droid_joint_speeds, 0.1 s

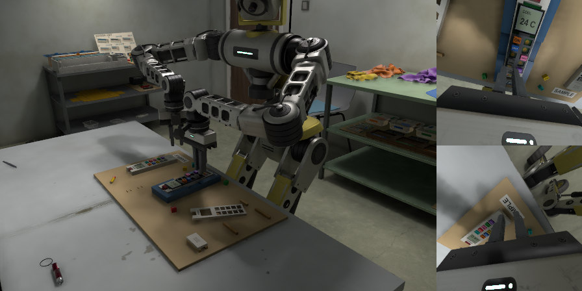R joints 79 50 -101 133 -109 81 23, 294 -157 786, 0 0 -100, -89 46 0, 20. L joints 65 27 -84 114 -112 94 87, 343 56 780, 0 1 -100, 4 -100 -1, 13. Torso joints 338. Base. Camera 895 872 1250, -56 -74 -38, -79 61 -2

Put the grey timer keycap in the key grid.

[0.00, -0.01, 0.00, 0.00, 0.00, 0.00, 0.00, 0.82, 0.00, 0.01, 0.00, 0.00, 0.00, 0.00, 0.00, 0.91, 0.000, 0.000, 0.000, 0.00]
